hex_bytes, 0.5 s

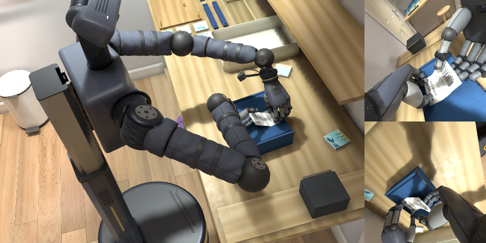R 117 1122 984, 77 33 55, -32 94 -10, 31, tips 16 26 124, 21 74 124, 4 70 127, -13 66 122, -27 67 109. L 195 1162 1012, -1 100 2, -38 -2 93, 32, tips 16 -24 124, 21 -70 125, 4 -70 125, -13 -71 122, -27 -74 109. Base. Camera 2030, -10 75 66, 99 13 0

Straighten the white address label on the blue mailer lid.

9027DA66F7ED7667C5BBB7FA80D8008007C18157F57F37F78008008008008008008008008008147F9800A1A7FD80E7F57F47F98068017F17FD800800800800800800800800800
